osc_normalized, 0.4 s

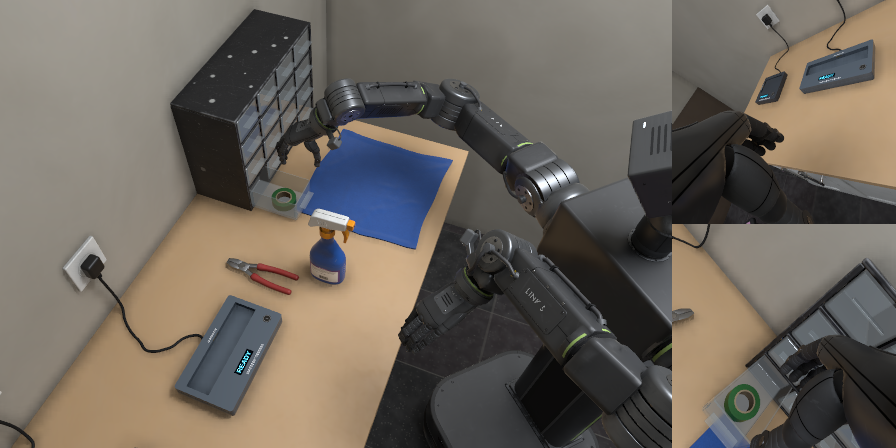R 458 -558 1083, 0 0 -100, 84 -54 0, 63, tips 12 1 105, 18 77 105, 3 77 106, -11 77 102, -23 79 90. L 406 -65 1126, 0 0 -100, -100 0 0, 81, tips 13 10 103, 18 -89 104, 3 -89 105, -11 -90 102, -24 -88 86. Camera 727 265 1977, -24 -56 -79, -92 39 1

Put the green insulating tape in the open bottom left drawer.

done
